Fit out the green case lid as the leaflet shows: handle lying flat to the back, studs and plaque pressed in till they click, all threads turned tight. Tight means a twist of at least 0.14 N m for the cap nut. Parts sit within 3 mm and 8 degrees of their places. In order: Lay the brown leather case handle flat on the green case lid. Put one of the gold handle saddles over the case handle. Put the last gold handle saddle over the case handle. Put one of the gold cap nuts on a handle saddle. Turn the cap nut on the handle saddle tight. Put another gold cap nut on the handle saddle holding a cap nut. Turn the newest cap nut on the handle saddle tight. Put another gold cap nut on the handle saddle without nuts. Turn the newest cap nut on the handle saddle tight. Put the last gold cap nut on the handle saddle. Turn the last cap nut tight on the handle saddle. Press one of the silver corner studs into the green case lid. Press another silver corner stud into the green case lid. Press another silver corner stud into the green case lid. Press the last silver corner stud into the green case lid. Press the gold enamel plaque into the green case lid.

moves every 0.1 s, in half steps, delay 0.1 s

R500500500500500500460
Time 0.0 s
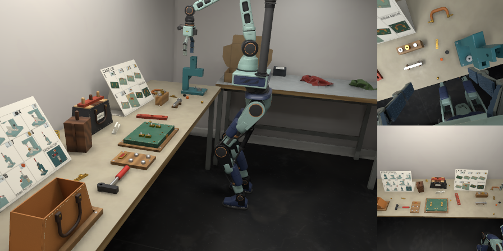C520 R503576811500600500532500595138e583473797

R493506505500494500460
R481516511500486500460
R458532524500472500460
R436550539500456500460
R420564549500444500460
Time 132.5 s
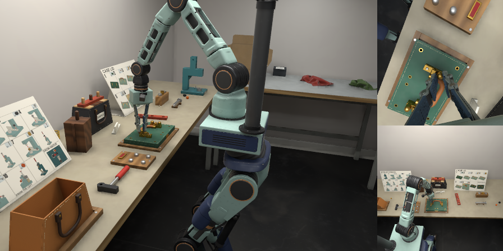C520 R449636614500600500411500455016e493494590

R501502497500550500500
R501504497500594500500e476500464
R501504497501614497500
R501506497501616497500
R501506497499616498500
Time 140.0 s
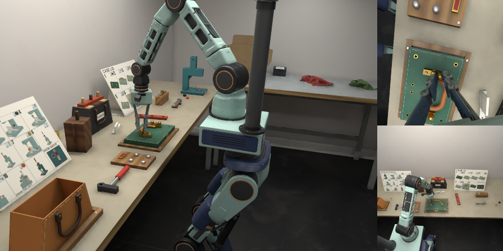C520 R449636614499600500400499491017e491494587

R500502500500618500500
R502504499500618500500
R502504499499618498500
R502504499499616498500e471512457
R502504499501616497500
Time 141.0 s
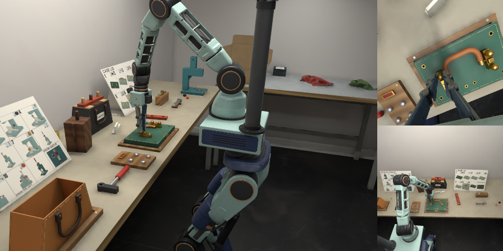C520 R448636614500600500554500584017e477498566

R501504497502618499500e472524455
R501504497500618500500
R501506497499618498500
R499506498499618498500
R499506498499616498500e476534460
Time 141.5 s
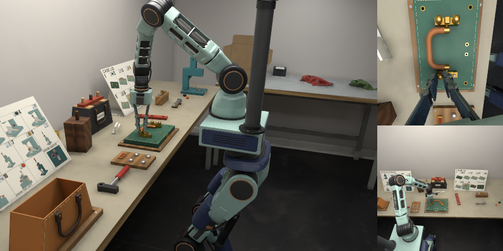C520 R448636614499600500599501486016e471504556

R499506498500618500500
R499506498502616499500
R499506498501616497500e478536465
R499506498499616498500
R500506500500616500500e481536471
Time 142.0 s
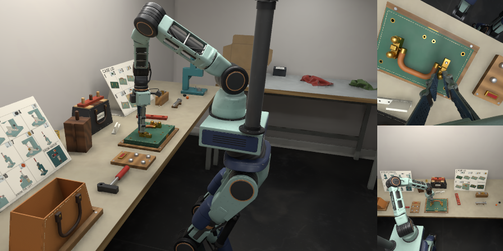C520 R448636613500600500531500405016e465512546

R500506500500618500500
R500506500502620499500
R500506500501616497500e486536475
R500506500499608498500
R500504500500566500500
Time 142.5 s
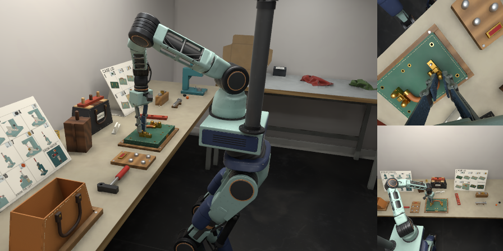C520 R448636613499600500428500431016e462521539

R500504500502524499510
R500504500502504499508
hold
hold
R502502499497490499500
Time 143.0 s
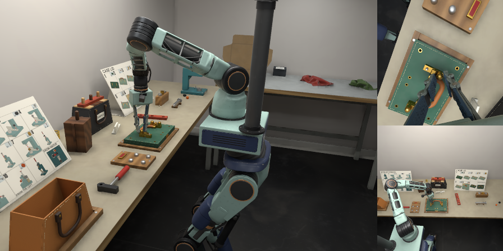C520 R448636613499600501410500456023e461523537

R502500499497448499500e502490510
R503500501500404500500
R500500500500386500500
R500498500500382500500e512472521
R500500500500382500500
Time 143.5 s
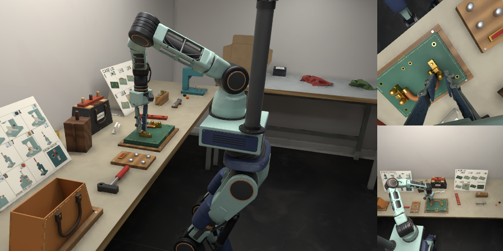C520 R448636613500600500451500413024e462518541

R501500497500382500500
R500498500500382500500e517468528
R500500500498384501500
R500500500498384501500
R501500502500384500500e518474530
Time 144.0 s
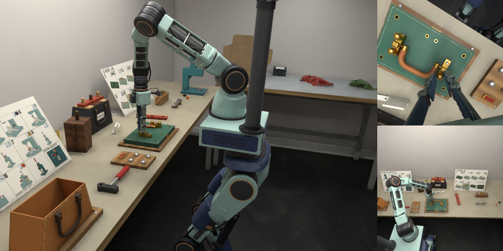C520 R448636613500600500558500418024e467510548

R500500500500382500500
R500500500500382500500
R501498502498384501500e522476535
R500500500498384501500
R499500498500384500500
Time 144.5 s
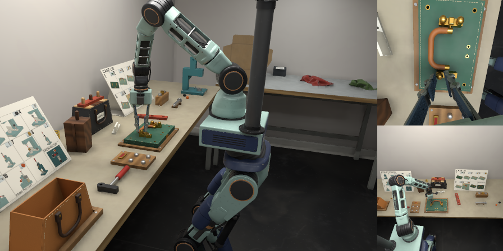C520 R449636613500600500599500516024e472503558

R500500500500384500500
R500500500500382500500
R500500500498384501500e522484535
R500498500498382501500
R500500500500384500500
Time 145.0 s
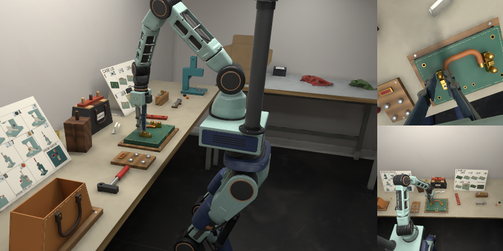C520 R449636613500600500528500596024e479497568

R500500500501382502500
R500500500498382501500
R500500500500382500500
R500500500500384500500e520494531
R500500500498384501500
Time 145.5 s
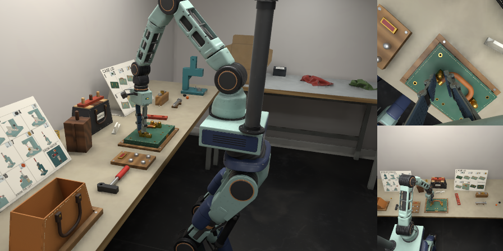C520 R449636614500600500425500567024e485495579

R500502500499384503500
R500502500501384502500
R500502500500394500500e516500526
R500502500500436500500
R500502500500478500500
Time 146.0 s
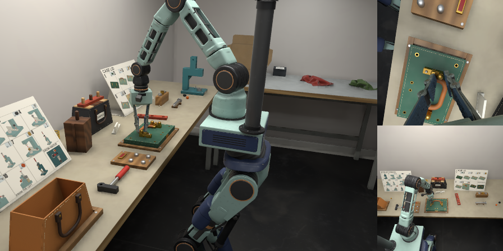C520 R449636614500600500407500465024e491494588

hold
R500502500
R500502500498500501489
hold
hold
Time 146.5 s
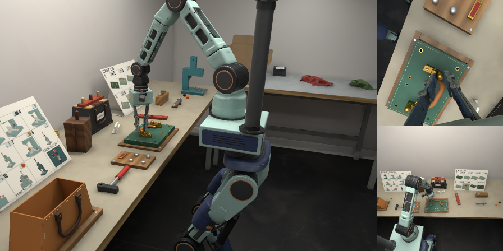C520 R449636614500600500411500455024e492494589

hold
R500502500500510500500
R500502500500550500500
R502504499500594500500
R502504499502614499500
